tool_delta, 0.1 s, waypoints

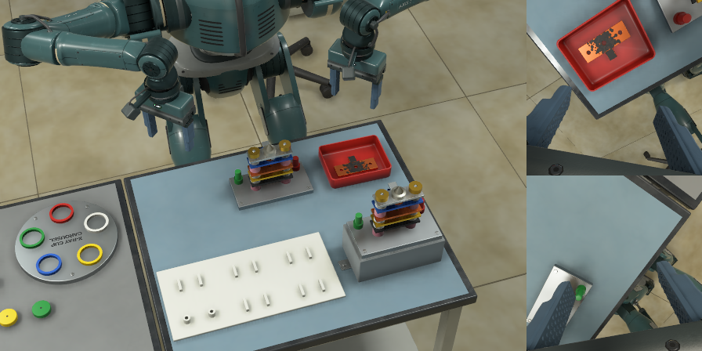R -230 1264 1264, 0 100 0, -87 1 49, 79. L 153 1262 1375, 0 100 1, -87 0 49, 80. Base. Camera 1454, -2 74 67, 100 3 0

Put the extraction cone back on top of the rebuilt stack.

done
